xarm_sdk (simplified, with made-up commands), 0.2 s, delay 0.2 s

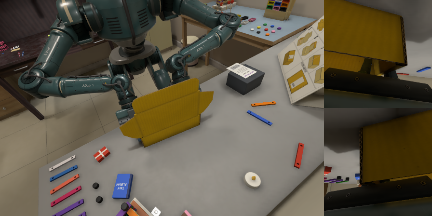R 527 -117 726, 63 -1 -77, -2 100 -3, 8. L 525 97 732, 61 3 -79, -1 100 3, 26. Base. Camera 873 -94 1198, -68 15 -72, 35 93 -14
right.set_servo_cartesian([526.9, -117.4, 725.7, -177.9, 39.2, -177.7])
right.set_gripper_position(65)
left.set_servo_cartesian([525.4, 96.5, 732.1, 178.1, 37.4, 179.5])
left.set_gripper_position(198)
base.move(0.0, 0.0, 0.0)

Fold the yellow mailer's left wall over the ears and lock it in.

right.set_servo_cartesian([527.7, -118.4, 715.4, -175.5, 41.2, -176.3])
right.set_gripper_position(0)
left.set_servo_cartesian([526.2, 108.2, 731.8, 176.8, 37.3, 178.9])
left.set_gripper_position(80)
base.move(0.0, 0.1, 0.0)
